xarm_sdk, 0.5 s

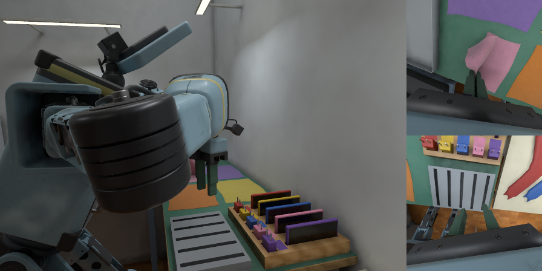R 348 -270 982, 0 0 -100, 36 -93 0, 37. L 358 373 911, 0 29 -96, 1 -96 -29, 2. Base. Camera 242 -774 1176, 20 97 -13, 98 -20 -3
right.set_servo_cartesian([348.0, -269.6, 982.0, -179.8, -0.2, 20.9])
right.set_gripper_position(282)
left.set_servo_cartesian([358.2, 373.5, 911.4, -163.1, -0.1, 0.5])
left.set_gripper_position(19)
base.move(0.0, 0.0, 0.0)

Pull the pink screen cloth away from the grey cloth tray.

right.set_servo_cartesian([348.4, -270.0, 981.7, -179.8, -0.2, 20.9])
left.set_servo_cartesian([358.8, 333.0, 880.8, -153.9, -0.1, 0.5])
left.set_gripper_position(0)
base.move(-0.1, -0.1, 0.0)
